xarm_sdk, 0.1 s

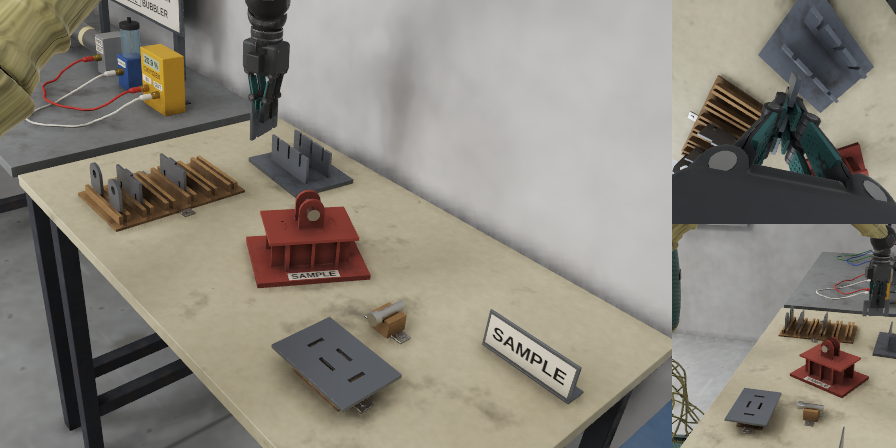R 892 -160 157, -1 0 -100, -5 -100 0, 6. Base. Camera -286 -851 708, 79 34 -51, 44 -90 8
arm.set_servo_cartesian([891.9, -160.0, 157.1, 179.9, 0.4, -2.6])
arm.set_gripper_position(42)
base.move(0.0, 0.0, 0.0)

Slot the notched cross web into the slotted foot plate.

arm.set_servo_cartesian([919.3, -179.9, 156.7, 179.4, 0.0, -12.6])
arm.set_gripper_position(0)
